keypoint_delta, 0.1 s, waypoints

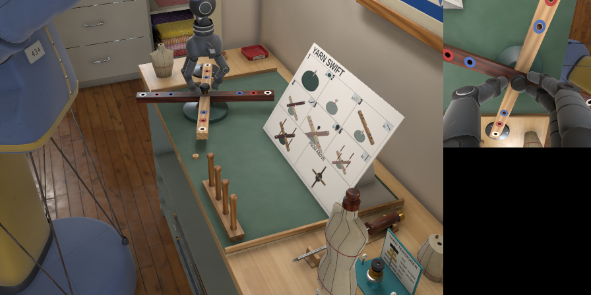R -66 751 1345, -1 100 0, -96 -1 -28, 37, tips 0 -30 176, 15 29 178, -15 29 178. Camera 862, -1 60 80, 100 2 0

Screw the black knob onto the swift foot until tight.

R499499502480501522522501474t500500500i500499500m500500500
